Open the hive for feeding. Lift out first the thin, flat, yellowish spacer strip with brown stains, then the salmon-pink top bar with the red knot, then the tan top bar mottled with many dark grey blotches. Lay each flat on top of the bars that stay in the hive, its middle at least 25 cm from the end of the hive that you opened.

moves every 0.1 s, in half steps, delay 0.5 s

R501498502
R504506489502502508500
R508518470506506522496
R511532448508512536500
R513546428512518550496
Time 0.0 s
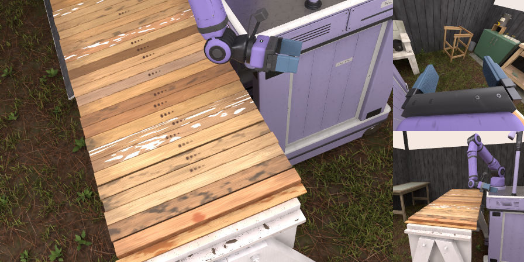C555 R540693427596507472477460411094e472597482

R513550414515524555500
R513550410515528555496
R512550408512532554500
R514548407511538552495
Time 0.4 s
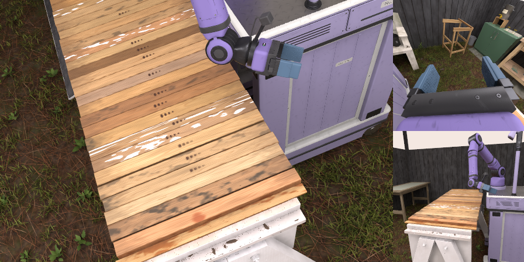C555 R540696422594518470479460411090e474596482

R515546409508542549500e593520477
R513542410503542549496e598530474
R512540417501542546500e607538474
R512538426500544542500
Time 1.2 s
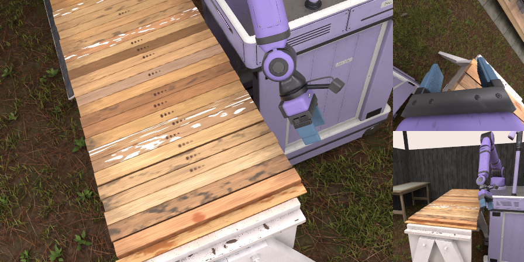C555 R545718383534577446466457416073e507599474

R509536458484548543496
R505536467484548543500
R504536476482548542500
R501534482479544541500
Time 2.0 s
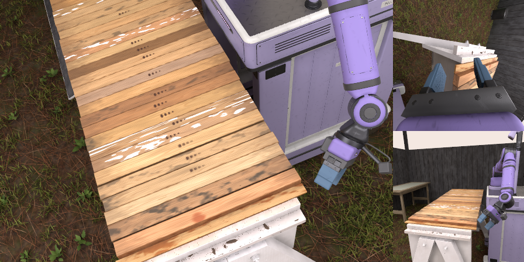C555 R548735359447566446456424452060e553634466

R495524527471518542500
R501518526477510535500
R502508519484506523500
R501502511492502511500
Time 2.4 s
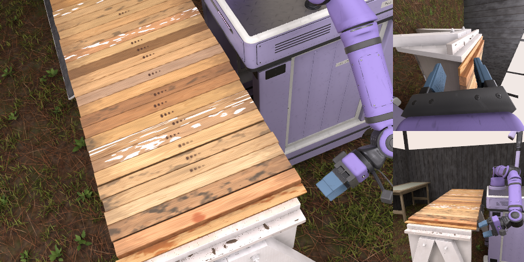C555 R547742357416535458472406478060e562667463

hold
hold
hold
hold
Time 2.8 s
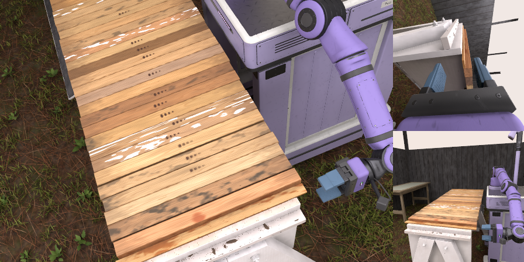C555 R547747361406503465497400498060e560698466

R499498503
R500496504
hold
hold
hold
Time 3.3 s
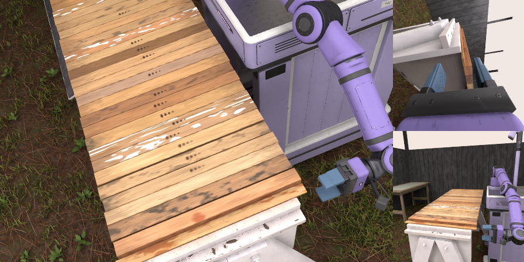C555 R547747362406500465500400500060e558703467

R479488497500500500488
R459482493500500500476
R451482490
R453490489500500500487
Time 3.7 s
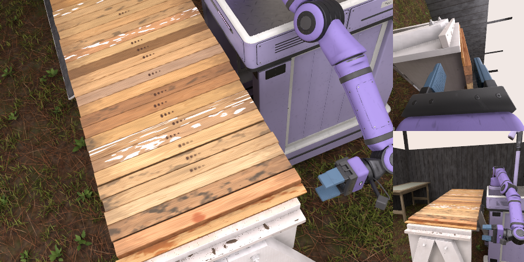C555 R547747362406500465500400500060e559702467

R457492487
R467496491
R480498496
hold
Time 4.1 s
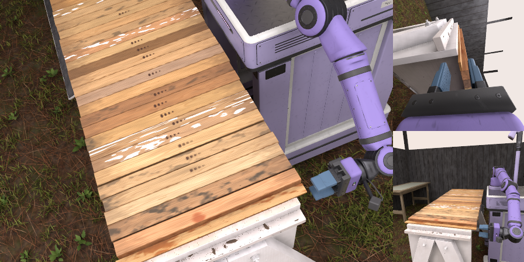C555 R541745361406500465500400500036e560696465

hold
R501496502500500500474
hold
hold
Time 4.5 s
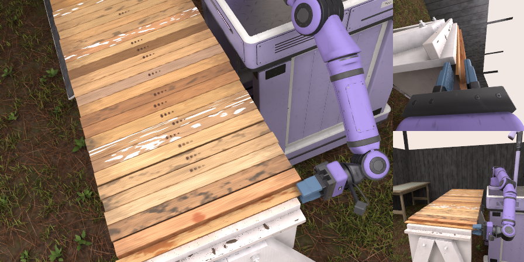C555 R532744358406500465500400500026e557692463

hold
hold
hold
hold
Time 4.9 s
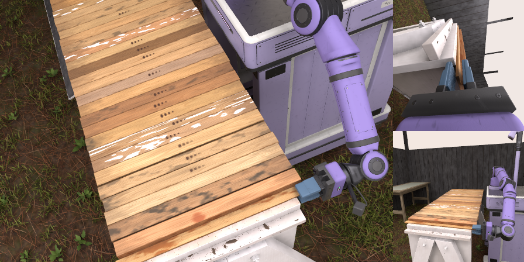C555 R532744358406500465500400500007e556692463

hold
hold
R504496503
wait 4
Re489500496
hold
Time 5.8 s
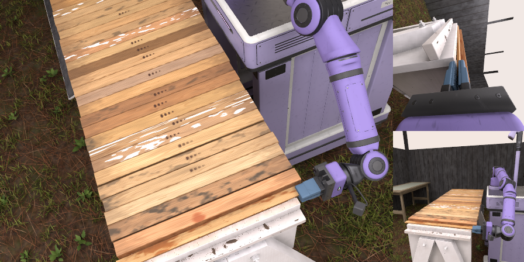C555 R532744358406500465500400500005e556692463

R498494501e488496492
R500478500
R501456497
R504440503
R500434513
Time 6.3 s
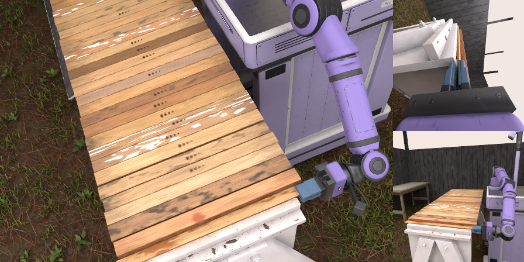C555 R532744358406500465500400500005e556692462

R490452544500502500500
R481478577
R476492600500504500500
R471496613
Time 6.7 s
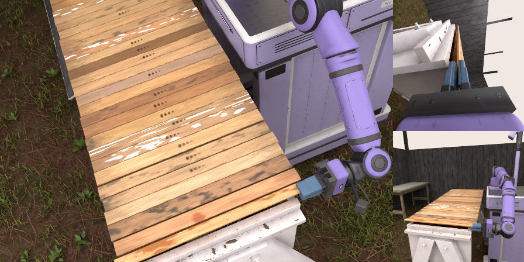C555 R533738357406500465500400500005e555687461

R468498616498504501500e512416521
R469498614498504501500e498428514
R468500616e496436515
R469500618500504500500e492442512
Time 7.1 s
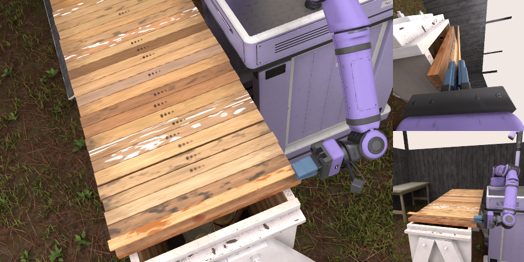C555 R530730369406500465500400500005e561665463

R470498615e495452513
R469498614501506502500e491460509
R473504603e492474506
R476510591498504501500
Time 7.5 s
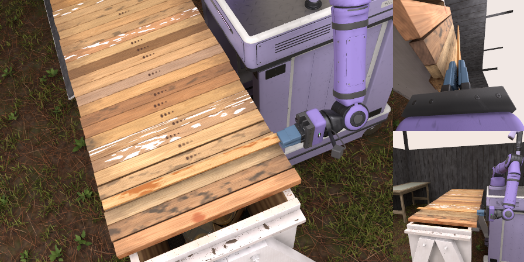C555 R523730394406500467500400500005e564646468

R486520560
R492530530
R497524512
R500508504
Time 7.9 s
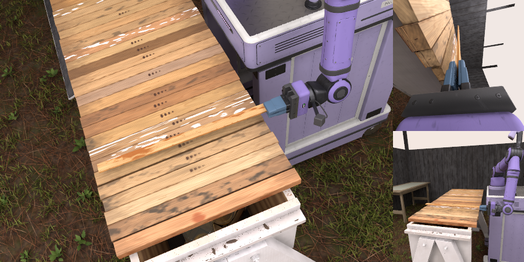C555 R517731419405500469500400499005e563634471

hold
hold
hold
R501504502
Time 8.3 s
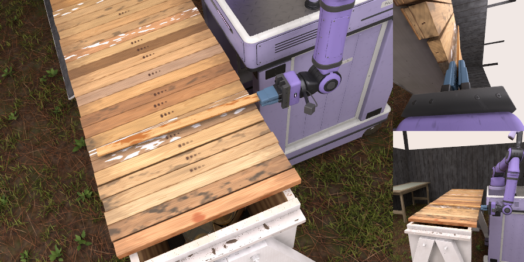C555 R514736429404500470500400500005e563635471

R501510502
R500510500
R500508500
hold
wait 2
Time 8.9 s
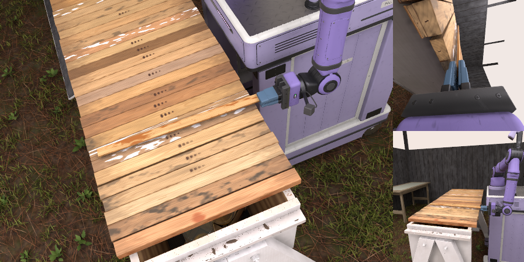C555 R514736429404500471500400500005e563636470

R501498502500500500521
hold
hold
hold
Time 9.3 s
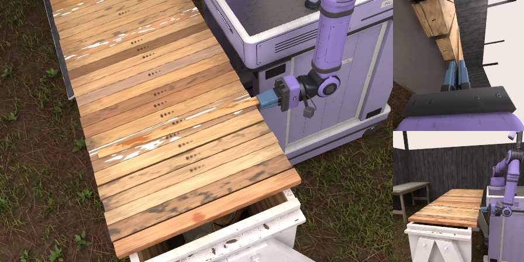C555 R514739429404500471500400500005e564638470

hold
hold
R522498510e495498498
R543494516e489492496
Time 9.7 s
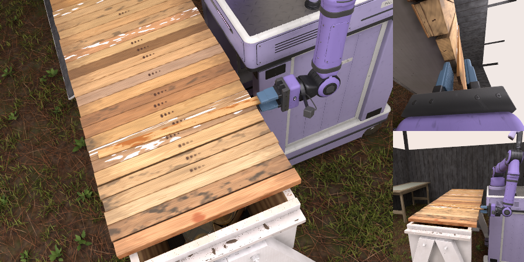C555 R514739429404500471500400500026e563638470

R543470507493504494500e488470503
R532442492488508488500e492444517
R512418474480510481500e488422526
R496408458474512477496e469414523
R477426442469516472500e451432508
R462458434468518469496e444460493
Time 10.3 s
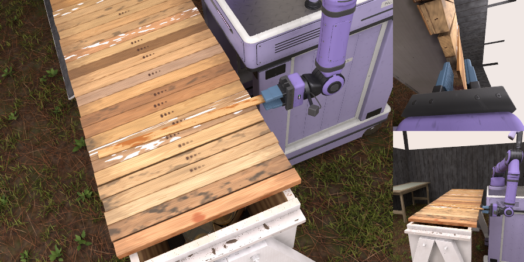C555 R519738431404500470500400500026e563637469

R451482423464518466500
R443496416462520465496
R437504412462520465500
R437506412462518465496
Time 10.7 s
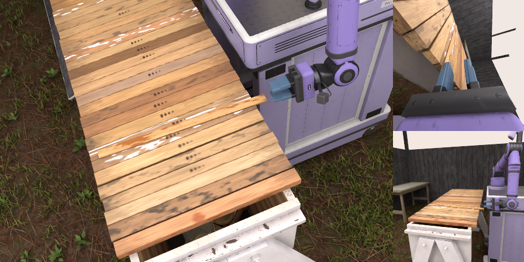C555 R522722425403509477487402515022e558622474

R439504411462518465500
R438504410462518465500
R441506411463518464500
R441506411463518464496
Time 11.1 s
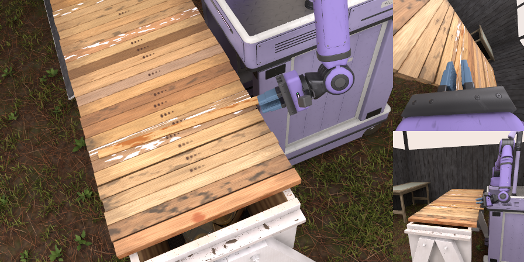C555 R512717408405528486469416543014e545617470

R441506411462518465500
R443510410462518467495e441536477
R450520415469514470500
R458528425474510477500
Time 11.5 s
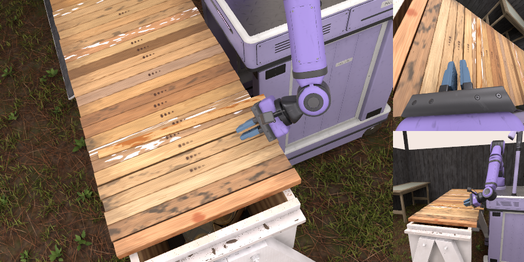C555 R497719388413548488459442570010e530619464

R461538430478508481500
R470544441485506487500
R477540456489504490500
R488530470492502493500
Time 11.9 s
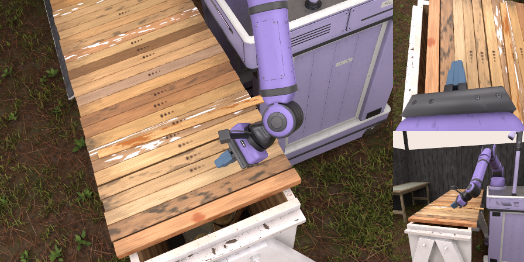C555 R484721368426565484460476588000e515626459

R496514486
hold
R501498502
hold
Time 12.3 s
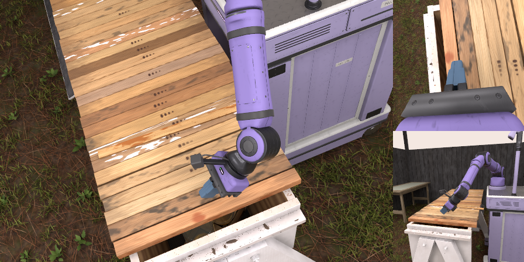C555 R475728352434572479465496593000e506640453

R502500504
R501508506
R502518508
R501520506
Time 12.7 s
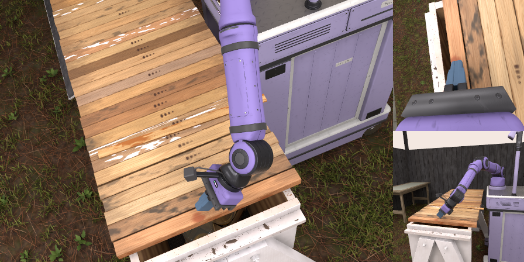C555 R473733348436574477466500594000e504647452

R503516501
R507512490
R511512477
R514512469
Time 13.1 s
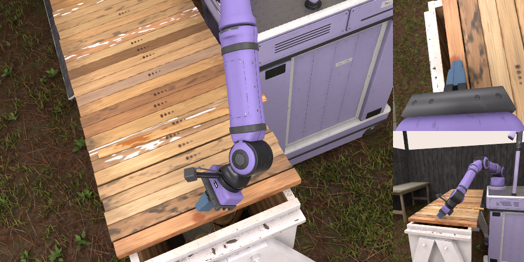C555 R472735349436573477465500594000e504648452

R513510472
R507498486
R501488502499500498540
R497486508499500498540
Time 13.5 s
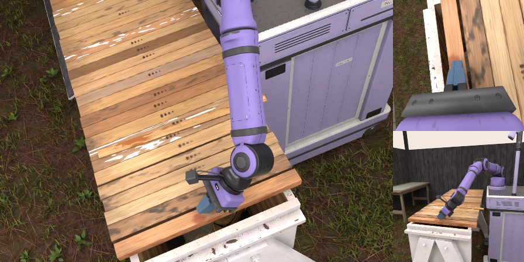C555 R473736347436573477466500594000e504650451

R500490509498500501540
R501496506500500500520
R502494504500500500500
hold
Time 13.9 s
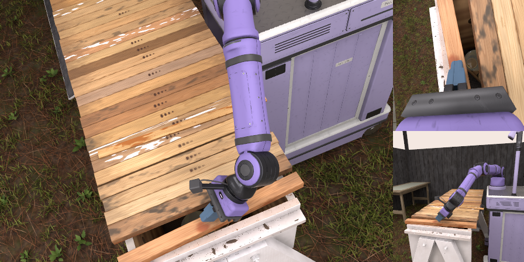C555 R475736342436573477465500594000e505659450

hold
hold
hold
R503496496500492500500
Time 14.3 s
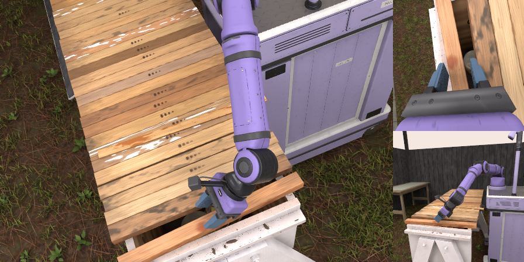C555 R475735343437574477465500594048e504656450

R506498493500486500500
R505506496500488500500
R503516501
R501524502
R501522502
R502512504
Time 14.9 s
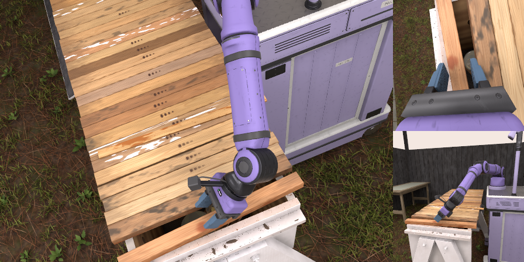C555 R475735343437574475463500593048e504655450

hold
R501496502
R501496502498500501460
R501496502498500501460
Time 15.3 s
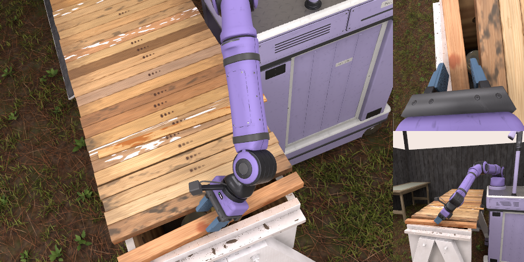C555 R475738342438574472459500591048e504657450

R501496502500500500463
hold
hold
hold
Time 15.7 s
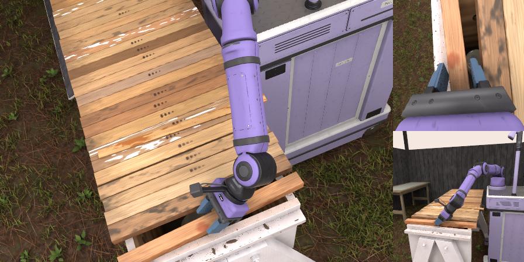C555 R475740342438574472459500591048e504659450

R502472504
R501446506e505456506
R496426515
R493428532
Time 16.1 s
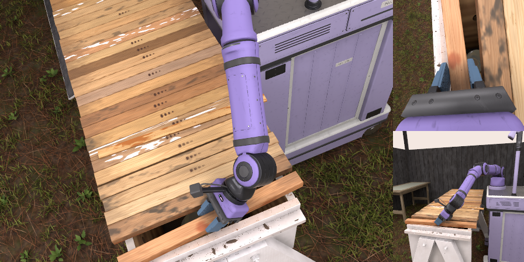C555 R475740342438573472459500591037e504659450

R483450568501500502500
R473476603504502503500
R465494620
R466498622504502500500e507408539
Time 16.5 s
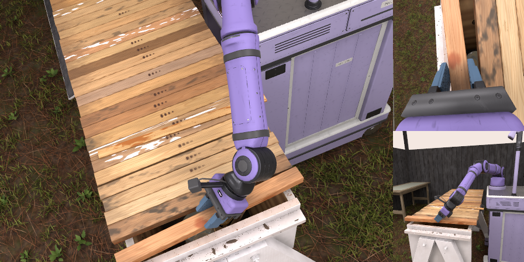C555 R475733343438573472459500591037e504654451

R465500624
R466498622505502502500
R464498622
R466500622503502501500
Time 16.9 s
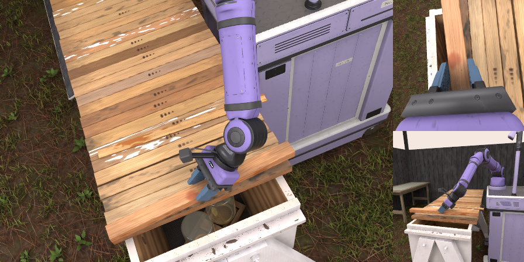C555 R470725359437573473459499591037e503631456

R467500623504502503500
R466500622e524460528
R466500613503500501500e522468523
R470502602504502500500e515478517
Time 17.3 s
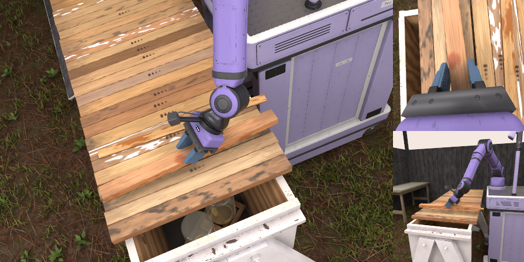C555 R463726385437573475459496591037e505613465

R483514568503502501500e508498503
R492524535
R497518512
R500504504
